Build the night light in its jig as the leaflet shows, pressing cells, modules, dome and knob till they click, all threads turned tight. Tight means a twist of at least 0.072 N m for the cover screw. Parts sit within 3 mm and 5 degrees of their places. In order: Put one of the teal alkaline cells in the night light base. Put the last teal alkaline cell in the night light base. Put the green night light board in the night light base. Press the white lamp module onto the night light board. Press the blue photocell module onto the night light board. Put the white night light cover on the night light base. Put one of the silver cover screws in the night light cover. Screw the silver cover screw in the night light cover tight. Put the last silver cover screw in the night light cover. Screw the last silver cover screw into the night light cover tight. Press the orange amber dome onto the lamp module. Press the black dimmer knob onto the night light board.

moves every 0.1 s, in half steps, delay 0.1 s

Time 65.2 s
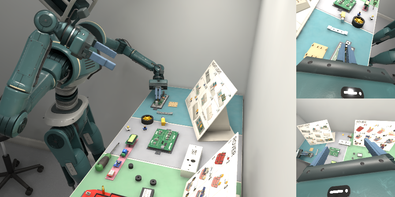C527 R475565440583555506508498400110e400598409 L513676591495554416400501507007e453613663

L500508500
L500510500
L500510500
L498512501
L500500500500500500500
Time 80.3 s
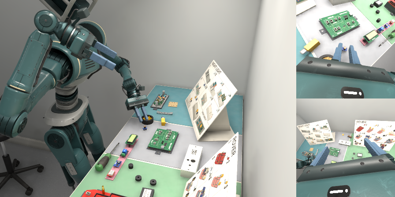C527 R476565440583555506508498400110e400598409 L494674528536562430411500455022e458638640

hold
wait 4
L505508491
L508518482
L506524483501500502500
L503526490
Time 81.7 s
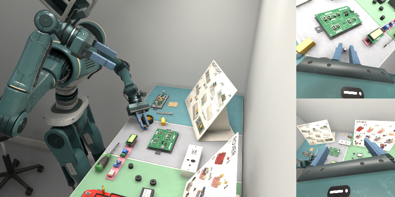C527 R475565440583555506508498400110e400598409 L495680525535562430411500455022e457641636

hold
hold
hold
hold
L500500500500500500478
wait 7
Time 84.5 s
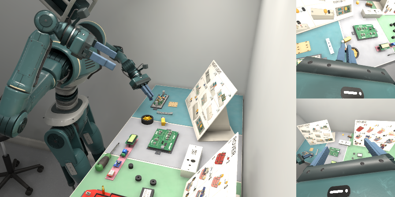C527 R476565440583555506508499400110e400598409 L505655564559562448435499424007e445621662

L527512610500476500500e440446539
L524520598500478500500e436476523
L520526587500480500500e438496512
L520538576499478498500e432536493
L518550566500476500500e425572474
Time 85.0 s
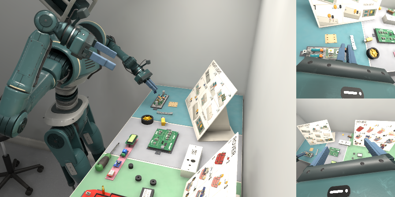C527 R475565440583555506508499400110e400598409 L511659591568562461452499413007e430609671

L512554545502476499500e426596454
L504548522502482499500e432600439
L500536506500490500500e453574448
L500522500500496500500e477538468
L502512499e490518485
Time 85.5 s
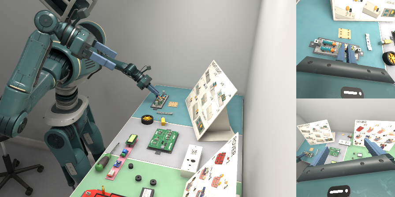C527 R475565440583555506508499400110e400598409 L513671601574562474467499406007e413630660

Le494512490
hold
hold
hold
hold
hold
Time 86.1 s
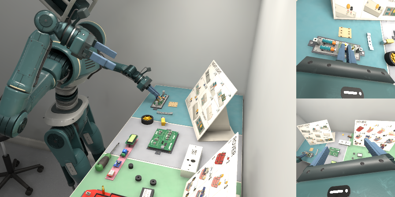C527 R476565440583555506508499400110e400598409 L513673601574562474467500405007e412632658

L500502500
L500506500e498506494
L500508500501502502500e494510490
L502506499e493512488
L502504499500500500500e493512488
L502506499e493514488
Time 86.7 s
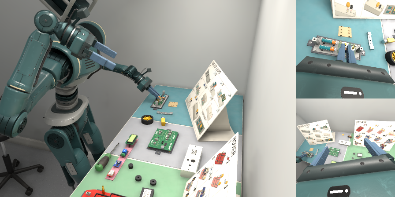C527 R475565440583555506508498400110e400598409 L514674601573562474466500406007e411634656

L500506500e490514487
L500506500e490512487
L500508500e490512487
Le493510488
L498508501e493512488
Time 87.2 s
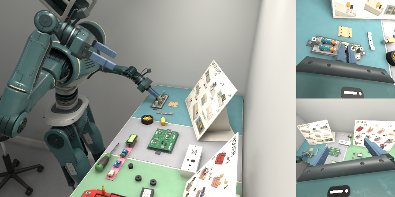C527 R475565440583555506508498400110e400598409 L514675601574562474467500406007e409637653

L498512501e492512486
L498516501e495510487
L498518501500500504500e499506492
L499522503500500506500
L497526503
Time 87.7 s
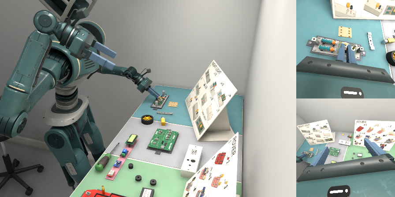C527 R475565440583555506508499400110e400598409 L514675601575561473467500406007e407639650

L497528503501498508500
L497532503
L497536503504500509500
L497530503503500507500
L496534506502498510500
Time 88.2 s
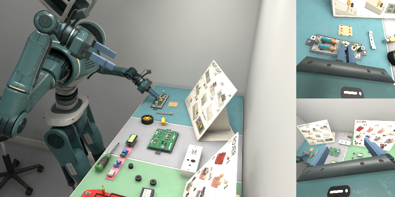C527 R475565440583555506508499400110e400598409 L514676601574562474467500406007e407640649

L496538506
L494542507503498512500
L503502501500500500500
hold
hold
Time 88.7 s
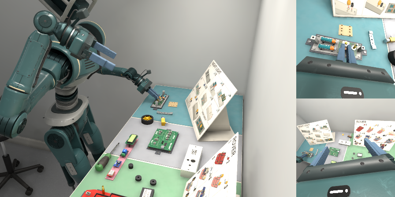C527 R476566440583555506508499400110e400598409 L514676601574562474467500406007e406640649

hold
hold
hold
R500500500500500500464 L501502502500500500520
hold
hold
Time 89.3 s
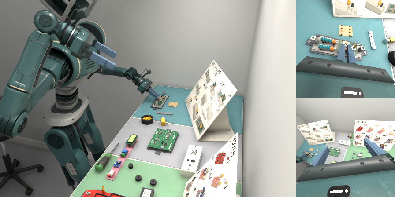C527 R475565440583555506508498400106e400598409 L514677601574562474467500406010e407640649

hold
hold
hold
R502502499 L500498500
R506512493499496503500 L500490500
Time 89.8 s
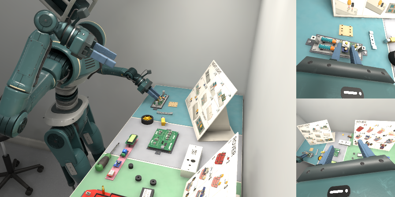C527 R475565440583555506508499400074e400598409 L514677601574562474467500406027e407640649

R510524487500492504500 L500478500
R516540481501488508500 L502462499500502500500
R522558474499484509500 L502446499499504498500
R524578469497482510500 L510432503499506496500
R524592469497484510500 L517426506499508496500e534462542
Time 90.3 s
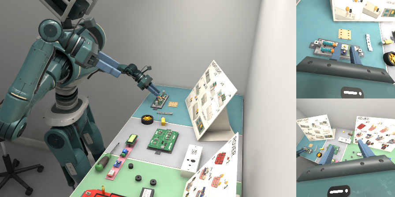C527 R479574436579559513517499401074e397603411 L514669601574561473466500406027e408638652

R523600471498484512500 L535432512499508496500
R521606472498484512500e466534522 L548448517499508496500
R519606473497484510500 L546468518497506497500
R519608473497484510500 L536482514497506497500
R518606475497484508500 L520492507
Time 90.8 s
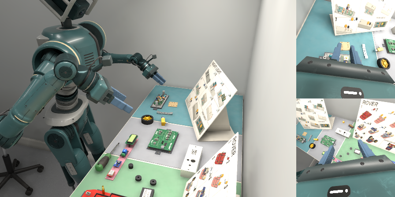C527 R485601429570567523532499405074e390613416 L523654605574559467459500409027e419629661

R518606475495484509500
R517606474496484510500
R519606473496484510500
R519606473495484509500
R520604470495484509500e518484486
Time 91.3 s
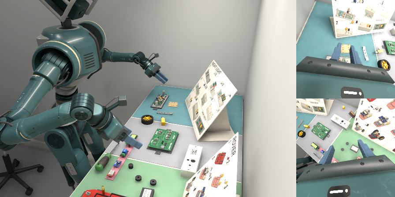C527 R490630422560574531546500411074e388616418 L526653606574558465458499409027e421628662

R523596467495484509500
R524586464493484509500
R521564468494486507500
R517540474496490506500
R510520483497494503500
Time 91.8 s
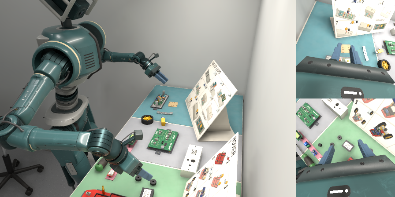C527 R495654414549580536559500420074e396611414 L526653606574558465458499409027e421628662

R504506494
hold
hold
hold
B499499506
B498496519
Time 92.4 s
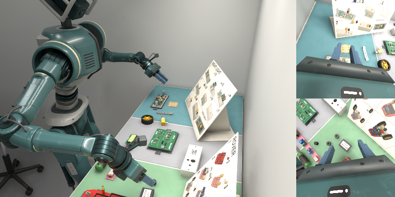C527 R497656412547581536562500421074e399609412 L526653606574558465458499409027e421628662

B496493534
B495490547
B494488557
B493486566
B493485572
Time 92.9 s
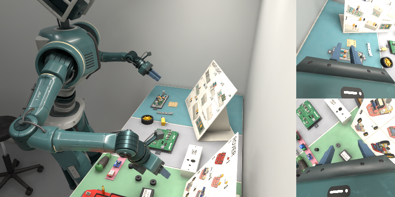C527 R511656421541581542572500430074e414609409 L514653617578558475470499404027e403628659

B493485575
B493485573
L500500502 B492486570
B493487564
B494489555
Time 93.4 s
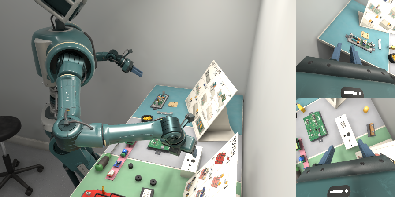C527 R535656446528581551588500452074e445609409 L486653636582558497497499400027e367628647

B496491543
B497494530
B498497515
hold
hold
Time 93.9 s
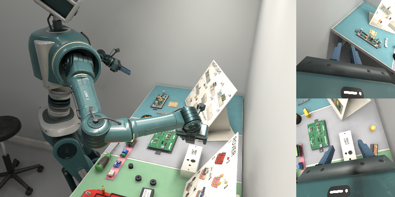C527 R545656462521581555594500465074e462609412 L469653643581558509511499401027e350628636

hold
hold
hold
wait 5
R500514500
R500532502
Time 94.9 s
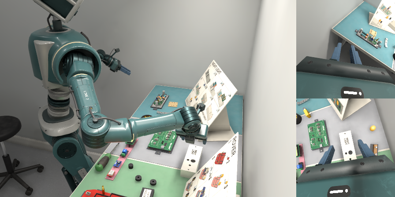C527 R545656462521581555594500465074e462609412 L469653643581558509511499401027e350628637

R502550502
R502564500
R500566500500498500500
R500562500
R500550500
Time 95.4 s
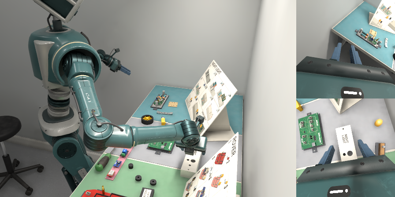C527 R545671462520581555594500466074e462614414 L469653643581558509511499401027e350628637

R500538500
R500524500
R500514500
R500508500
hold
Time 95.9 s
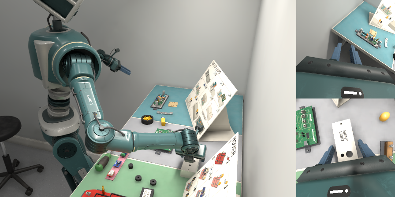C527 R545679462520581555594500466074e463618416 L469653643581558509511499401027e350628637

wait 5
R500500500500500500460
R500502500500500500460
R500502500500500500460
R500500500500500500460
R500500500500500500460
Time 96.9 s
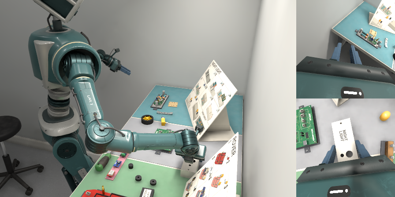C527 R545679462520581555594500466058e463618417 L469653643581558509511499401027e350628637

R500500500500500500490
R500492500500500500490
R500482500500500500490
R499466504
R496454512
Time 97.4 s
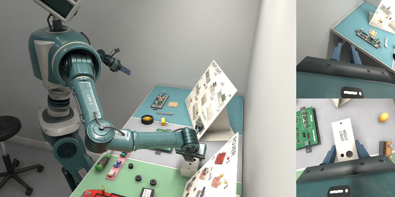C527 R545677462520581555594500466057e463617416 L469653643581558509511499401027e350628637

R496444526500498500500
R492440545
R489442565
R487446581
R485452593e524484504
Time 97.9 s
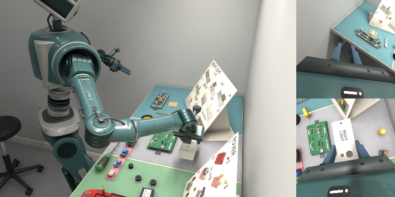C527 R543662474520581555594500466057e464610413 L469653643581558509511499401027e350628637

R484458599e536490514
R483468601e539506523
R485472603
R485478605
R484480607
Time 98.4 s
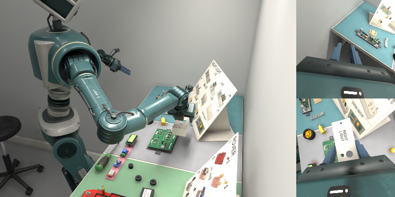C527 R539653500520581555594500466057e473610417 L469653643581558509511499401027e350628637

R484484607
R484488607500498500500
R482490607
R482492607
R484496607
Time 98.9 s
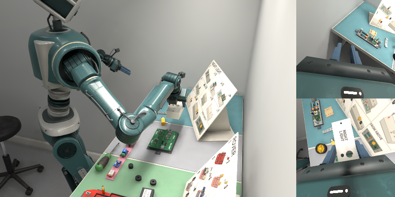C527 R534650529519581555594500467057e484623435 L469653643581558509511499401027e350628637

R484498607
R484502607
R484504607e520526599
R484506607
R484510607
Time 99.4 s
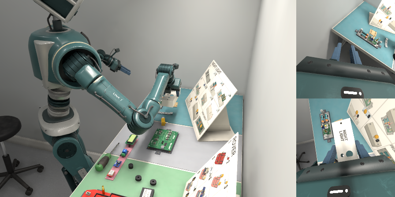C527 R530650558519581555594500467057e493631460 L469653643581558509511499401027e350628637

R485516605
R485520603
R485526593
R487532579
R493534556
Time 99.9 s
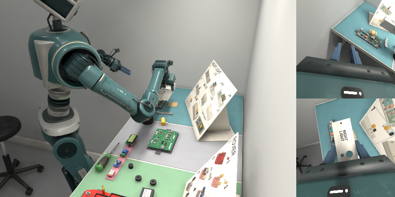C527 R526655585519581555595500467057e494633485 L469653643581558509511499401027e350628636

R497536532
R498530512
R500522502
R500512500
R500506500
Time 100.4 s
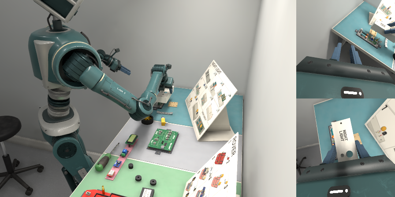C527 R525663591520581555594500467057e492635491 L469653643581558509511499401027e350627636

hold
hold
R500500500
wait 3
R496500512
R492502525502498500500
R488502537
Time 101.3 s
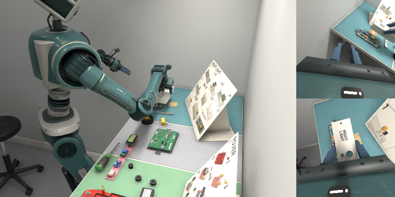C527 R524664592519581555595500467057e491635492 L469653643581558509511499401027e350627636

R487500544502500500500
R486500546
R485504544502500498500
R480508533504500499500
R476512520506500499500
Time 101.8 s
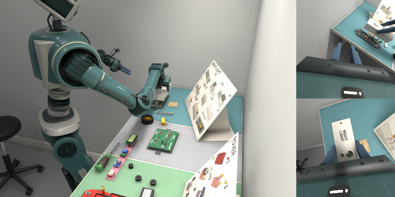C527 R521664603519580557595500468057e490634501 L469653643581558509511499401027e350627636

R485516508504500499500e484518499
R494516501
R498512500
hold
R500500500
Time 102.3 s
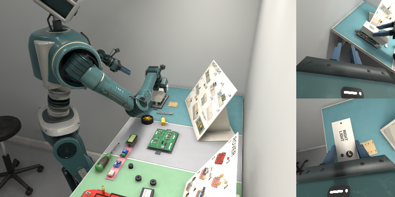C527 R517668606520578559595500468057e487637502 L469653643581558509511499401027e350628637

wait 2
R502504500
R502508500
R501508504
R501504506
R501502504498502500500
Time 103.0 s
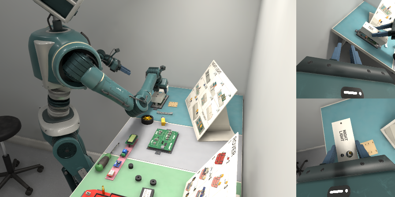C527 R518669606520578559595500468057e486637502 L469653643581558509511499401027e350628637

R502502502496502501500
R502504502496500501500
R502506502496500501500
R500508502
R500508502
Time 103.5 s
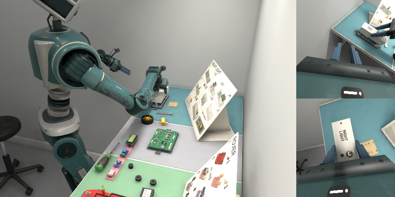C527 R518670607519581556594500467057e487636505 L469653643581558509511499401027e350628637

R500508500
R500508500
R500510500
R500512500
R500512500
